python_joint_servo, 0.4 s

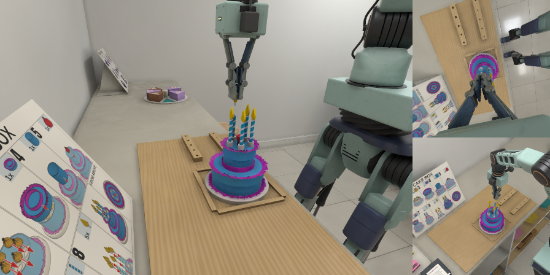R joints -42 26 -52 111 25 55 68, 466 -3 257, 0 -1 -100, -100 1 0, 3. Torso joints 427. Base. Camera 708 508 383, -29 -87 -40, -95 31 2
arm.servo_j([-0.740, 0.462, -0.916, 1.944, 0.442, 0.952, 1.190])
arm.gripper.move(0.003)
torso.move(0.427)
base.move(0.000, 0.000, 0.000)

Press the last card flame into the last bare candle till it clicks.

arm.servo_j([-0.716, 0.490, -0.885, 1.962, 0.479, 0.911, 1.168])
arm.gripper.move(0.000)
